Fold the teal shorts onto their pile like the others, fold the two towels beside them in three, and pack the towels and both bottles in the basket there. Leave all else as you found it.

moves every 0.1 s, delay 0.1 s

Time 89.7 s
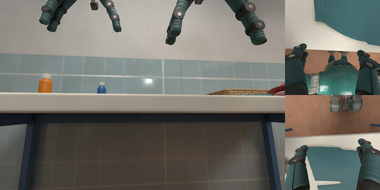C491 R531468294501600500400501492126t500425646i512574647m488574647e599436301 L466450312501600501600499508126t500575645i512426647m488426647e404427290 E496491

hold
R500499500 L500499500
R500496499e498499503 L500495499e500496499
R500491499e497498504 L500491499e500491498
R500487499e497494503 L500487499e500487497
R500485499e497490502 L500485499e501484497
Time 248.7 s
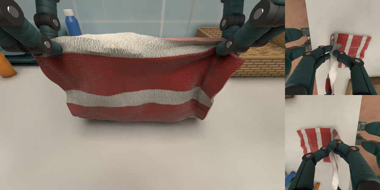C542 R526513285501600510500510400000t500495643i512497641m488508646e600453279 L471513285500600509499491600000t500508643i512493645m488492645e396457276 E500542

R500516484495500500500 L500516484495500501500
R501516484496500500500 L499515484495500500500
R501515485496500500500 L499514485496500500500
R500512488497500500500 L499512488497500500500
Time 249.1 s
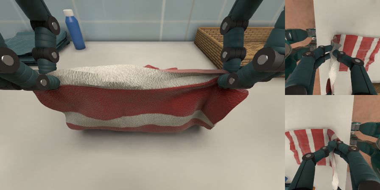C542 R526520278501600503500503400000t500495643i512497641m488508646e600457279 L470519278500600503499497600000t500508643i512493645m488492645e397461276 E500542

R500508491498500500500 L500509491498500500500
R500504495
R500502499499500500500 L499502499499500500500
L499500500
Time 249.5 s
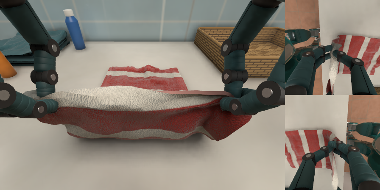C542 R526523275501600501500501400000t500495643i512497641m488508646e600459279 L471523275500600500499500600000t500508643i512493645m488492645e397463276 E500542

hold
hold
hold
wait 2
R500502503 L500503504
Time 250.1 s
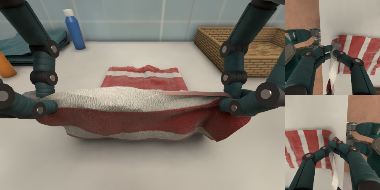C542 R526523275501600500500500400000t500495643i512497641m488508646e600459279 L471523274500600499499501600000t500508643i512493645m488492645e397463276 E500542

R500504506499500500500 L500505507
R500507509 L501508511499500500500
R500509512499500500500 L501509513498501500500
R500510513498500500500 L501511514498501500500
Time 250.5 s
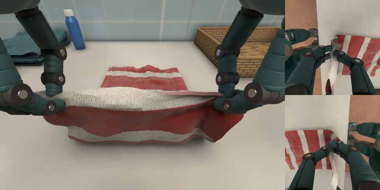C542 R526525277501600499500499400000t500495643i512497641m488508646e600460279 L471525278500600498499502600000t500508643i512493645m488492645e397464277 E500542

R500510512498501500500 L502511514498501500500
R500510512498501500500 L502511514
R500510512 L501511514499500500500
R500511512498500501500 L501511514498500499500
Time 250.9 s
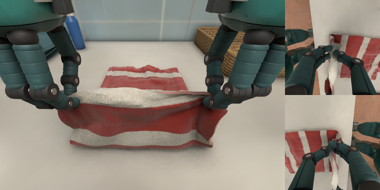C542 R526530283501600495499495400000t500495643i512497641m488508646e599464280 L471531284499600495500505600000t500508643i512493645m488492645e398468277 E500542

R500511512497500501500 L501511514497501499500
R501511512497500500500 L501511513497501500500
R501512513497501499500 L501512513497500500500
R501512512497501500500 L500512513497500500500
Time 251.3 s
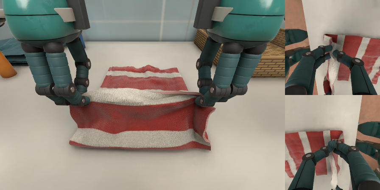C542 R526535289500600490498490400000t500495643i512497641m488508646e598467280 L472536290500600490501510600000t500508643i512493645m488492645e400471278 E500542

R501512512497500500500 L500511513497501500500
R501511512497500500500 L501511513497501500500
R501512512497501500500 L501512513497500500500
R501512512497501500500 L501512513497500500500
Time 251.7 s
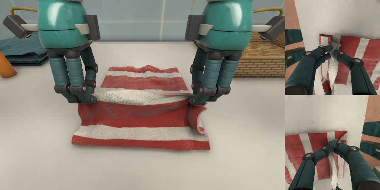C542 R526540294500599485498485401000t500495643i512497642m488508646e596471281 L472541296500599485502515599000t500507643i512493645m488492645e403474279 E500542

R501512512497500500500 L500512513497500500500
R501512512497500500500 L500512513497500500500
R501512512497500500500 L500511513497500500500
R501511512497500500500 L501511513497500500500
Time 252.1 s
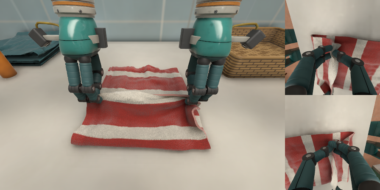C542 R526545299500598480497480402000t500495643i512497642m488508646e594474282 L472546301500598480502520598000t500507643i512493645m488492645e406477280 E500542

R501511512497500500500 L501512513497500500500
R501512511497500500500 L500512513498500500500
R500512511498500500500 L500511512498500500500
R500509509498500500500 L500509510498500500500
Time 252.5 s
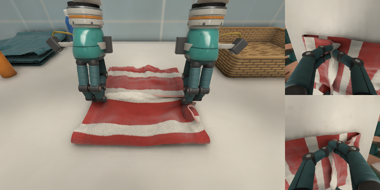C542 R526550303500597476498476403000t500495643i512497642m488509646e591476283 L472551306500597476502524597000t500507643i512493645m488492645e410479281 E500542

R501506507 L500507507
L500504504499500500500
R500501501
hold
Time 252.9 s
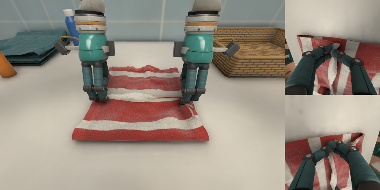C542 R526552306500597475498475403000t500495643i512497642m488509646e589478283 L472553308500597474502526596000t500507643i512493645m488492645e413481282 E500542

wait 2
Lt500480489
Rt500513493i500497499m500485494 Lt500486493i500512495m500512495
Rt500502499i500507503m500495498 Lt500496499i500503499m500503499
Rt500494502i500513504m500502500 Lt500504502i500497501m500497501
Rt500492502i500513504m500503500 Lt500505502i500496501m500496501
Rt500492502i500510503m500503500 Lt500506502i500496501
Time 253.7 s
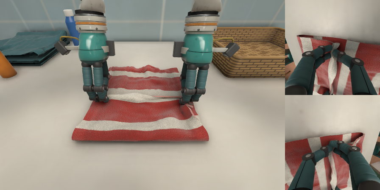C542 R526552306500597475497475403000t500492644i512504644m488510646e589478283 L472553308500597474502526597002t500509644i512491646m488490646e413481282 E500542

Rt500492501i500508502m500505500 Lt500507501i500494500m500495500
Rt500495501 Lt500505500
Rt500498500 Lt500502500i500497500
Ri500502500
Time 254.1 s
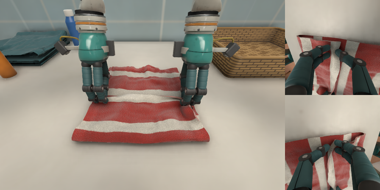C542 R527552306500597475498475403014t500483646i512514646m488514646e589478283 L472553308500597474502526597014t500516645i512485646m488486646e413481282 E500542

Rt500497500i500505500m500504500 Lt500504500i500496500m500496500
Rt500496500i500505500m500504500 Lt500504500m500496500
hold
hold
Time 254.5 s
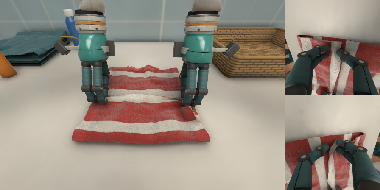C542 R527552306500597475498475403021t500480646i512519647m488519646e589478283 L472553308500597474502526597022t500520646i512482646m488481646e413481282 E500542

Rt500496500i500504500m500504500 Lt500504500i500496500m500496500
Ri500504500m500504500 Li500496500m500496500
hold
hold
Rt500496500i500504500m500504500 Lt500504500i500496500m500496500
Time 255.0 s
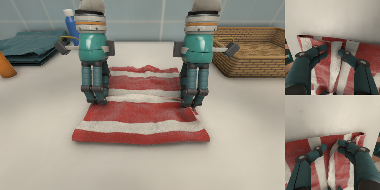C542 R526552306500597475498475403029t500476646i512522647m488522646e589478283 L472553308500597474502526597029t500524646i512478646m488478646e413481282 E500542

Ri500504500m500504500 Li500496500m500496500
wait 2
Rt500496500i500504500m500504500 Lt500504500i500496500m500496500
Ri500504500m500504500 Li500496500m500496500
hold
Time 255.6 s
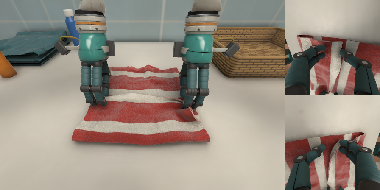C542 R526552306500597475498475403037t500472646i512526647m488527647e589478283 L472553308500597474502526597038t500528646i512473646m488473647e413481282 E500542

hold
hold
hold
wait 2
R500501500502500499500 L500498500501500500500
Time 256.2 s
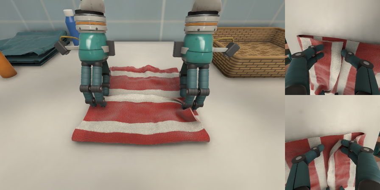C542 R526552306500597475498475403043t500469646i512530647m488530647e589478283 L472553308500597474502526597044t500531646i512470646m488470647e413481282 E500542

R500501499505501499500e504494499 L500496500502500500500
R500500498509502500500 L500494500504500500500
R500500498512503500500 L501493500505500499500
R500501498512503500500 L501493500505501499500
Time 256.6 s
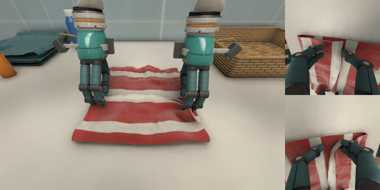C542 R527552306500598482496482402043t500469646i512530647m488530647e590477283 L472552309500597477502523597044t500531646i512470646m488470647e411480282 E500542

R500500499512503500500 L500492501504500500500
R500500499512502500500 L500492501504500500500
R500500499512502500500 L500492501505500500500
R500500501509502500500 L500491504505500500500
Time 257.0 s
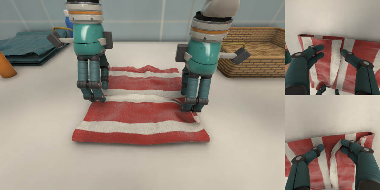C542 R527552305500600501492501400043t500469646i512530647m488530647e595475281 L472549309500599484503516599044t500531646i512470646m488470647e409478281 E500542

R501500505505502500500 L500490507505500500500
R502500508503501500500 L500490509505500500500
R503500511503501500500 L500491512505500500500
R503499512504501500500 L500491514505500500500
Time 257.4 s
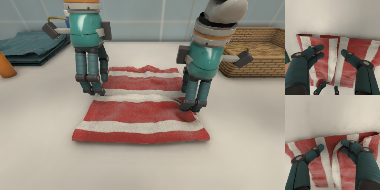C542 R527552307500599510489510401044t500469646i512530647m488530647e596475280 L472544312500600492503508600044t500531646i512470646m488470647e408475281 E500542

R503499513504501500500 L500491515504500500500e502490502
R504500513503501500500 L500491514504500500500
R503500511503501500500 L500492514503500500500
R502500509 L500493514502500500500
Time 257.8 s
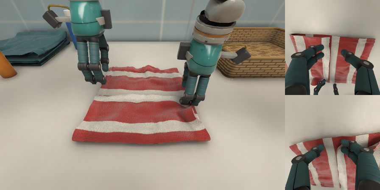C542 R528552313500599515487515402044t500469646i512530647m488530646e596475280 L472541318500600499503501600044t500531646i512470646m488470647e409472282 E500542

R503499510 L501492514
R503499510 L501492515
R503500509 L501493515
R502500508 L500494515
